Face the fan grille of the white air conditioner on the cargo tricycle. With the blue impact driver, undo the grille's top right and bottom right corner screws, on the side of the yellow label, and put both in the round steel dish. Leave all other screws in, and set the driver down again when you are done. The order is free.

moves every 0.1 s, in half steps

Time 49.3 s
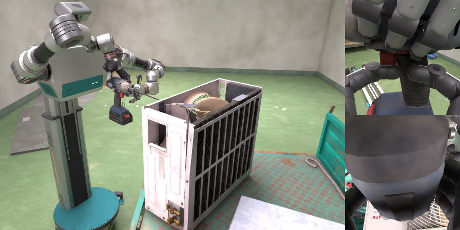C523 R436609593528594483564495577057t500461645i523531647m500535647r477534647e402533522 L436620596436492424424499565010t500516625i523422645m500489625r477422645e475617725

Lt500505501m500498501
hold
Lm500501499
L499500502
hold
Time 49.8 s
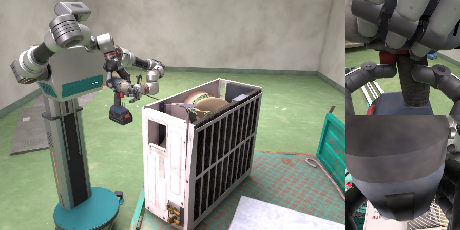C523 R436609593528594483564495577057t500461645i523531647m500535647r477534647e402533522 L436620596436492424424500565016t500520625i523422645m500487625r477422645e475617726

hold
hold
Lt500502504i500499500m500499502r500499500
Lt500507510i500491496m500490510r500491496
Lt500516516i500485492m500478517r500485492
Lt500525517i500482489m500470518r500482489
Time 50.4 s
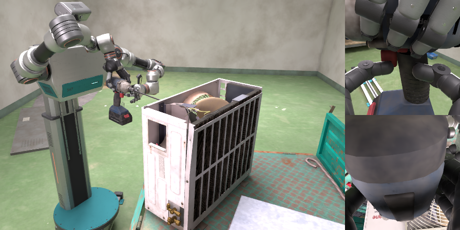C523 R435609593528594482564495577057t500460645i523530647m500535647r477533647e402533522 L437620597436492424424500565025t500521630i523415642m500478634r477415642e475617726

L494498498t500528515i500485490r500485489
Lt500531511i500488491m500486505r500488491
Lt500531508
Lt500529505
Lt500528502r500499499
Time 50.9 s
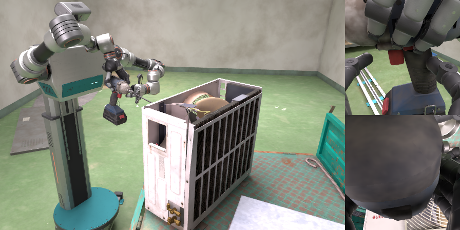C523 R435609593528594482563496577057t500458645i523528646m500533647r477532647e402533522 L437620597435492424424500565075t500548646i523398630m500455646r477398629e475617726

L495498497t500506498
Lt500495499
Lt500491500
L500500504
L503502514
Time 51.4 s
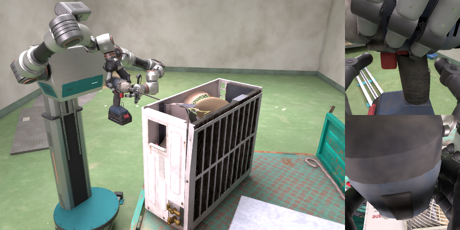C523 R436609593529594482564494576057t500460645i523529647m500534647r477533647e402533522 L436620596436492424424500565078t500550644i523398630m500455646r477398629e475617726

R496490502 L513502525
R494490506 L527502536
R490490508 L535504546e481468533
R487490509 L539506551e475474536
R483498513 L537516550500502500500e468494532
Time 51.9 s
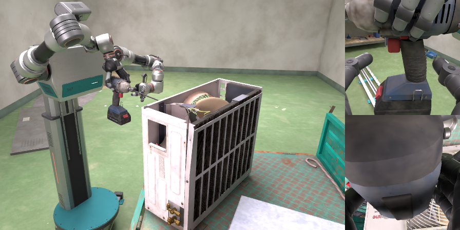C523 R434609594529594482564494577057t500460645i523529647m500534647r477533647e402532523 L444621607436492424423500564076t500548645i523398630m500455646r477398629e471609734

R469524523 L524540544502502497500e465512525
R464550527 L509564534506500494500e463526517
R474570514501500503500 L493580522509500494500e457552508
R488582500 L484588511509500494500e463552503
R494588494 L480590506510500492500e478534498
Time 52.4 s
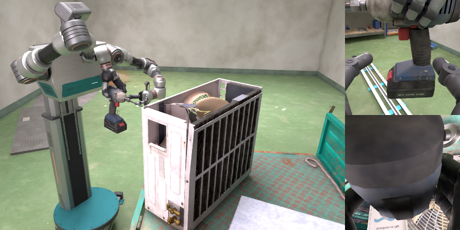C523 R428627598529594482564495576057t500460645i523529647m500534647r477533647e410539528 L446640615436498424424499564076t500548645i523398630m500455646r477398629e460618738

R494586494 L483590504511500490500
R492584495 L487590501511500490500
R492584497 L490590501510502492500
R494584498 L496592495508500491500
R495584497 L501590491508500491500
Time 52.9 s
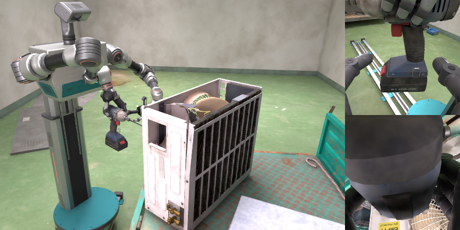C523 R428653597529594482564495576057t500460645i523529647m500534647r477533647e418557532 L443666615436509424424500565076t500548645i523398630m500455646r477398629e455629735

R495584497e518594497 L504582490509500494500
R494582498e511626476 L504572490509500494500
R494574498e499634471 L504560490506500494500
R494556498e492600479 L503542495505500496500
R496524500e493546489 L500518500
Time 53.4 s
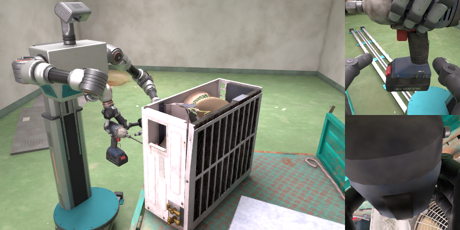C523 R427677596528594482564495576057t500460645i523529647m500534647r477533647e421587529 L444685613436516425424499565076t500548645i523398630m500455646r477398629e453639729

R496496502 L499502502
hold
hold
hold
hold
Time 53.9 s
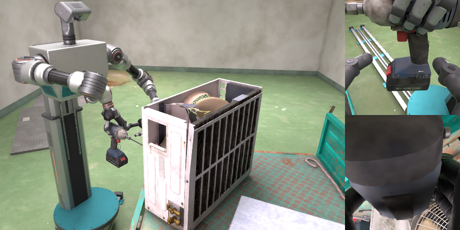C523 R427678596529594483564495576057t500460645i523529647m500534647r477533647e420589528 L444685613436517425424499565076t500548645i523398630m500455646r477398629e453639728

R500490500 L499498502
hold
hold
hold
R497494501e500500500 L497504501e503502502
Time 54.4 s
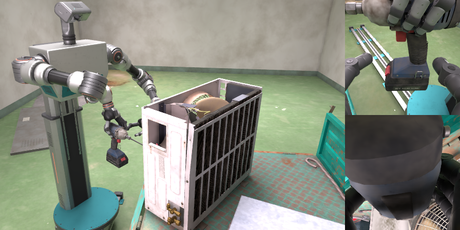C523 R427678596529594483564495576057t500460645i523529647m500534647r477533647e420589528 L444685613436517425424499565076t500548645i523398630m500455646r477398629e453639729

R497506501e500510500 L497516501e503514502
R497518501e500522500 L500528500e501528503
R499530502e500534500 L500538500e499538502
R499538502e501542503 L500548500e497544498
R496538502e501540503 L500548500e497544498
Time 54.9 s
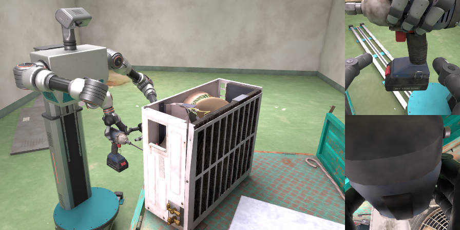C523 R427687596529594482564495576057t500460645i523529647m500534647r477533647e420598528 L444694613436517425424499565076t500548645i523398630m500455646r477398629e453647728

R497534501e502536501 L500544500e498542499
R499530502e500534500 L499540502e499540502
R499528502e500534500 L497538501e499538502
R497526501e500532500 L498536499e501536503
R497526501e501532498 L500536500e502538501
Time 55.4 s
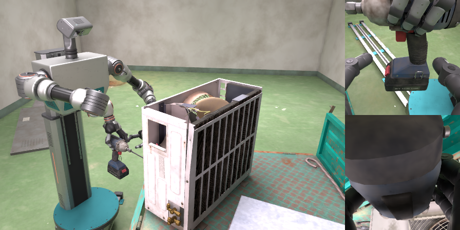C523 R427699596529594482564495576057t500460645i523529647m500534647r477533647e420609528 L444706613436517425424499565076t500548645i523398630m500455646r477398629e453658728

R497530501e500534500 L499540502e499540502
R497530501e500534500 L499538502e499538502
R499528502e500532500 L500538500e500538500
R499528502e500532500 L498538499e500538500
R497528501e500532500 L498538499e499538502
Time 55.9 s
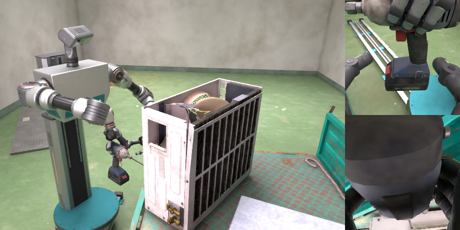C523 R427710596529594482564495576057t500460645i523529647m500534647r477533647e420620528 L444717613436517425424499565076t500548645i523398630m500455646r477398629e452670728

R497524501e500530500 L500534500e501536503
R497514501e501524498 L499524502e503530507
R499502502 L499510502e504514505
hold
R496490502
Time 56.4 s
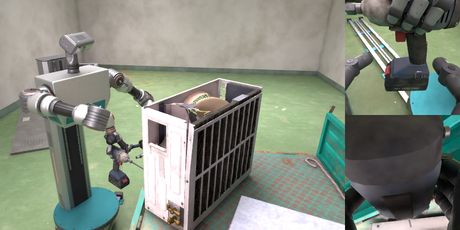C523 R427715596529594483564495576057t500460645i523529647m500534647r477533647e420626528 L444722613436517425424499565076t500548645i523398630m500455646r477398629e453676729

hold
hold
R502492501498500499500e499504497
R505490503e497518498
R507490504499502497500e495524497
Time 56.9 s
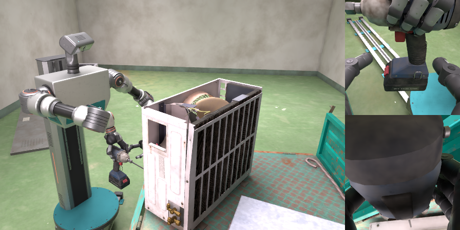C523 R428715596529594482564495576057t500460645i523529647m500534647r477533647e420629527 L444722613436517425424499565076t500548645i523398630m500455646r477398629e453676729

R508490503e496518500
R506492502499502497500e498512503
R506490502498502496500e501502506
R506490502498502496500e504496509
R508490503499502497500e504492509
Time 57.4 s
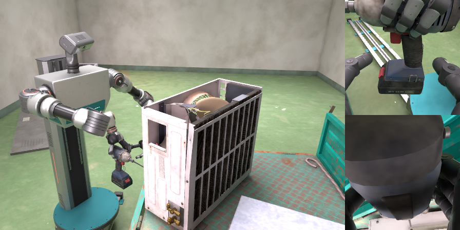C523 R430715596532592479566494575057t500460645i523529647m500534647r477533647e419632528 L444722613436517425424499565076t500548645i523398630m500455646r477398629e453676729

R509490501499502497500e502496508
R510490499e501496503
R509490496e500492500
R509490494500500500500e499490497
Re501494498
